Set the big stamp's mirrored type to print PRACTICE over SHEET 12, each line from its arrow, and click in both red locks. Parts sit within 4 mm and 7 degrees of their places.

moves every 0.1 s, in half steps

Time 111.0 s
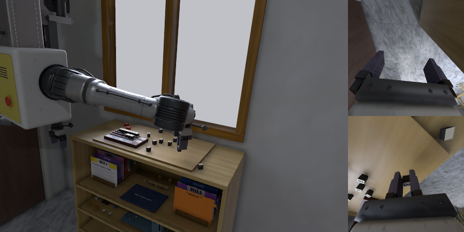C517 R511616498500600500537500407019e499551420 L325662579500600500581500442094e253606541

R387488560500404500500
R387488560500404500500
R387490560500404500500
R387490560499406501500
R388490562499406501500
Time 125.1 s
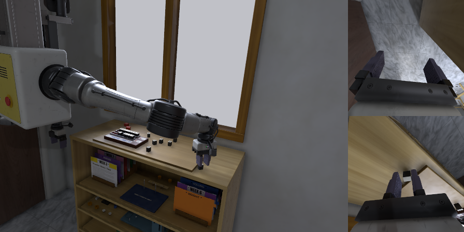C517 R537625475500600500407500464026e495553409 L324662579500600500581500442094e253606541

hold
R500516500
R497530500499500499500e503504508
R496528501
R499512501500500500474
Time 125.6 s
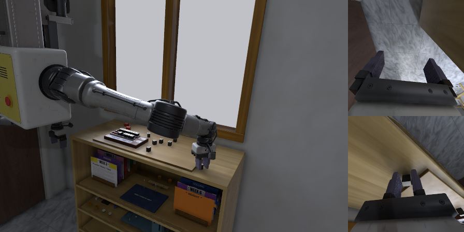C517 R537629475500600500407500464026e495554411 L324662579500600500581500442094e253606541

hold
R501500499
hold
hold
hold
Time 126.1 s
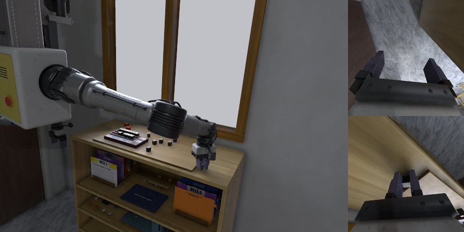C517 R537630475500600500407500464019e495554411 L324662579500600500581500442094e253606541

R499496501
R493480504500494500500
R482464510500484500500
R458462526500458500500
R430470544500430500500
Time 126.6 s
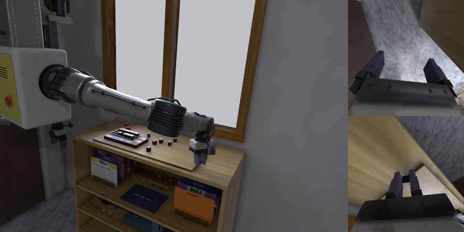C517 R533624477500600500413500451019e495552409 L325662579500600500581500442094e253606541

R408478558500410500500
R397484564500400500500
R392486566500396500500
R392488566500396503500
R392486566500396503500e512520548
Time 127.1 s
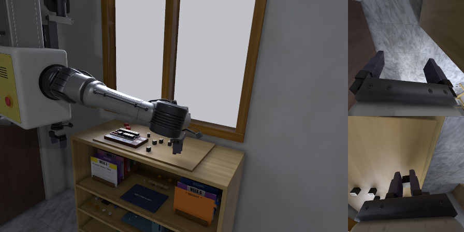C517 R506619494501600500484500401019e497555414 L325662579500600500581500442094e253606541

R394486567500396500500e514520558
R392486569500394500500e514522569
R392488566499394501500
R392488566499396501500
R392488566500396500500
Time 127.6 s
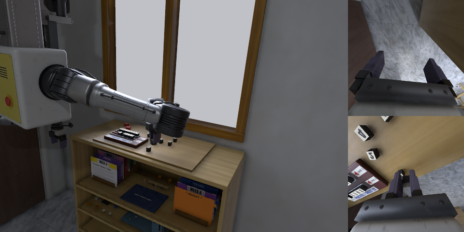C517 R478616511500600500572500430019e500561433 L325662579500600500581500442094e253606541

R392486566500396500500
R394486564500394500500
R395486566500394500500e488514616
R394486567499396501500e483508622
R392486569499396501500e473504626
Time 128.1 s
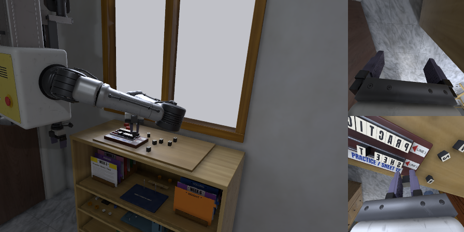C517 R450612529500600500598500519019e498567462 L325662579500600500581500442094e253606541

R392488566501396501500e463504622
R398490563501400501500e458498615
R408496556500410500500
R434510539500434500500
R461528523500460500500
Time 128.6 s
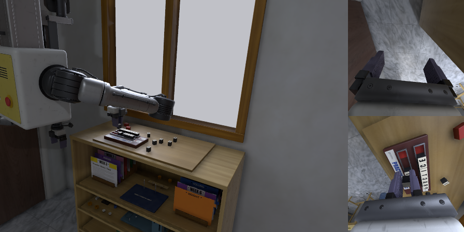C517 R425611544500600500553500585019e487567490 L324662580500600500581500442094e253606541

R486538509501484501500
R497536500
R501526499500500500500
R500512500
R499504501
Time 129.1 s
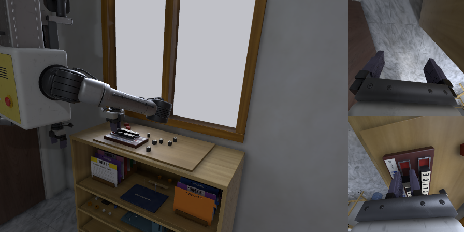C517 R423618545500600500546500589019e485571491 L324662579500600500581500442094e253606541

R500502500
hold
hold
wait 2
R500502500
R500504500
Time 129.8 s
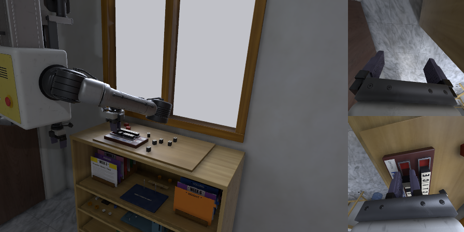C517 R423618545500600500546500589019e485571491 L324662579500600500581500442094e253606541

R500508500
R500510500
R504508499
R508504497
R511502494
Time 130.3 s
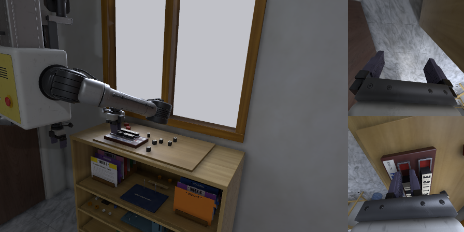C517 R424620544500600500546500589019e485572490 L324662579500600500581500442094e253606541

R511502494
R510502496
R510504496
R510504493
R511502494
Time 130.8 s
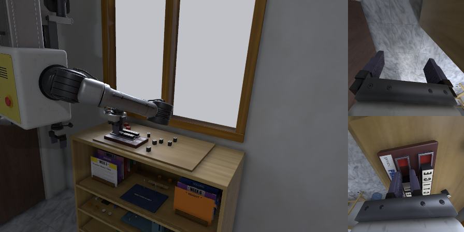C517 R427621543500600500546500589019e487572488 L324662579500600500581500442094e253606541

R510502496
R506502497
hold
hold
R500500500500500500510
hold
